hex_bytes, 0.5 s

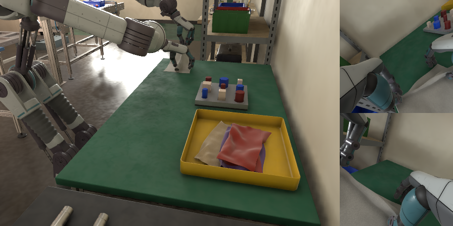R 75 470 1461, 25 95 20, 96 -21 -17, 50, tips 21 23 153, 30 93 154, 5 93 154. L 95 391 1632, 1 100 0, -94 1 33, 0, tips 21 -45 153, 30 -59 154, 5 -55 152. Base. Camera 1303, 0 47 88, 100 0 0

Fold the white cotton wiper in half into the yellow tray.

80B78B8068FB7AC803B708028488007FF7A380080078D7FF800800800800800800FFF800800800800800800800800800800800800
